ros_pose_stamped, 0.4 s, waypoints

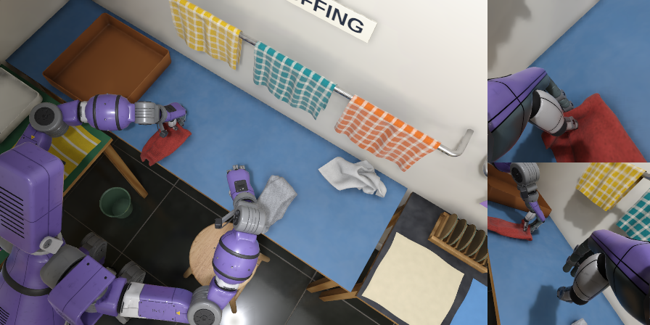R 585 -328 962, 20 19 -96, 68 68 28, 26, tips 15 26 125, 21 67 125, 4 68 125, -12 68 121. L 693 5 803, -6 1 -100, -98 17 7, 2, tips 15 -36 125, 21 -54 126, 1 -51 126, -13 -48 123. Base. Camera 290 -553 2126, 30 19 -93, 57 -82 1
right_pose: {position: {x: 0.5852, y: -0.3283, z: 0.9621}, orientation: {x: 0.379, y: 0.915, z: 0.128, w: 0.054}}
right_gripper: {position: 0.0262}
right_thumb: {thumb_x: 0.0152, thumb_y: 0.0263, thumb_z: 0.1246}
right_index: {index_x: 0.0211, index_y: 0.0674, index_z: 0.1253}
right_middle: {middle_x: 0.0041, middle_y: 0.0678, middle_z: 0.1249}
right_ring: {ring_x: -0.0125, ring_y: 0.0678, ring_z: 0.1214}
left_pose: {position: {x: 0.6930, y: 0.0046, z: 0.8026}, orientation: {x: 0.646, y: -0.763, z: -0.025, w: 0.021}}
left_gripper: {position: 0.0017}
left_thumb: {thumb_x: 0.0147, thumb_y: -0.0358, thumb_z: 0.1248}
left_index: {index_x: 0.0207, index_y: -0.0535, index_z: 0.1264}
left_middle: {middle_x: 0.0010, middle_y: -0.0515, middle_z: 0.1264}
left_ring: {ring_x: -0.0129, ring_y: -0.0478, ring_z: 0.1225}
base: {forward: 0.0000, left: 0.0000, turn_left: 0.000}

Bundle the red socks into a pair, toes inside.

right_pose: {position: {x: 0.5848, y: -0.3282, z: 0.9626}, orientation: {x: 0.379, y: 0.915, z: 0.128, w: 0.054}}
right_gripper: {position: 0.0261}
right_thumb: {thumb_x: 0.0151, thumb_y: 0.0265, thumb_z: 0.1245}
right_index: {index_x: 0.0211, index_y: 0.0673, index_z: 0.1253}
right_middle: {middle_x: 0.0041, middle_y: 0.0677, middle_z: 0.1249}
right_ring: {ring_x: -0.0121, ring_y: 0.0677, ring_z: 0.1211}
left_pose: {position: {x: 0.6729, y: 0.0318, z: 0.9503}, orientation: {x: 0.680, y: -0.727, z: 0.069, w: -0.067}}
left_gripper: {position: 0.0000}
left_thumb: {thumb_x: 0.0201, thumb_y: -0.0763, thumb_z: 0.1034}
left_index: {index_x: 0.0190, index_y: -0.0287, index_z: 0.1142}
left_middle: {middle_x: 0.0053, middle_y: -0.0370, middle_z: 0.1185}
left_ring: {ring_x: -0.0126, ring_y: -0.0474, ring_z: 0.1220}
